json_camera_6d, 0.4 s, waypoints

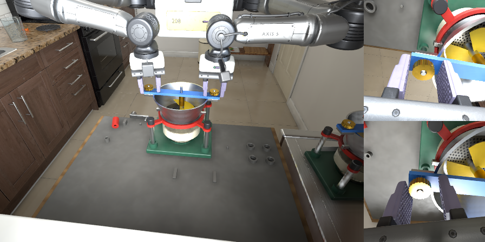R -100 -107 682, 1 79 62, 99 -10 12, 40. L 98 -94 666, -1 79 61, -99 -8 9, 40. Base. Camera 549, 0 -79 -61
{"right": {"position": [-0.100, -0.107, 0.682], "rotation": [-0.160, -0.607, 0.779, 0.987, -0.103, 0.123], "gripper": 0.040}, "left": {"position": [0.098, -0.094, 0.666], "rotation": [-0.121, 0.605, -0.787, -0.993, -0.078, 0.093], "gripper": 0.040}, "base": [0.000, 0.000, 0.000]}

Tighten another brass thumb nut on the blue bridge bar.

{"right": {"position": [-0.105, -0.111, 0.687], "rotation": [-0.227, -0.599, 0.768, 0.974, -0.144, 0.175], "gripper": 0.000}, "left": {"position": [0.099, -0.093, 0.663], "rotation": [-0.054, 0.608, -0.792, -0.999, -0.037, 0.039], "gripper": 0.000}, "base": [0.000, 0.000, 0.000]}
